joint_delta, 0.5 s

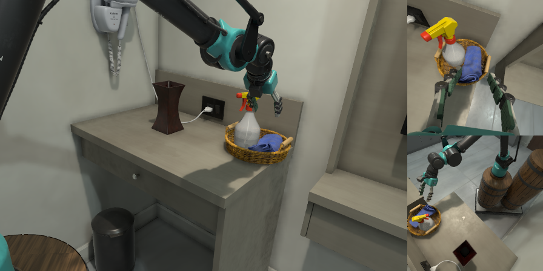R joints -35 27 117 13 51 160, 848 469 204, 40 50 -76, 78 -63 0, 65. Camera 519 -390 462, 14 92 -38, 99 -13 7

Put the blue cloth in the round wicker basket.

done
